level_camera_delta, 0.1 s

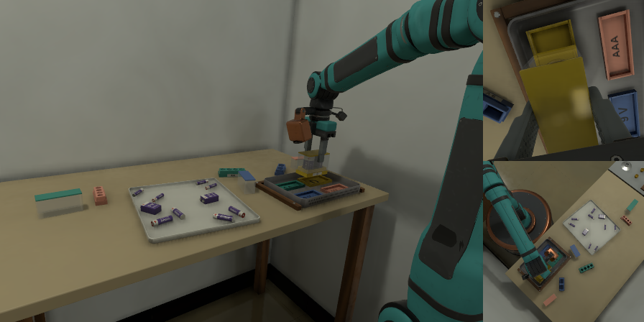R 253 269 978, -1 100 0, 54 0 -84, 50. Camera 367, 2 29 96, 100 -6 0

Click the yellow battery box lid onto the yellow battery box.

R517513514500498499489
